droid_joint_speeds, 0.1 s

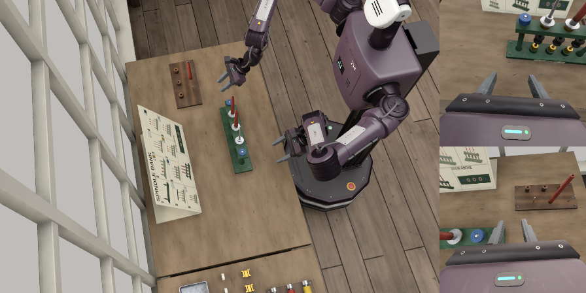R joints 101 53 -125 113 -35 -36 -45, 564 -205 142, 65 4 -76, 6 -100 0, 37. L joints 94 28 -134 131 -60 -69 9, 400 138 96, 71 -1 -70, 0 -100 0, 69. Torso joints 769. Base. Camera 745 768 1744, -6 -39 -92, -98 21 -2

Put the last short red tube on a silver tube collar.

[-0.42, 0.21, 0.22, -0.61, 0.37, 0.34, -0.70, 0.66, -0.01, -0.02, -0.03, -0.02, 0.05, -0.01, -0.02, 0.37, 0.009, 0.000, 0.000, 0.00]
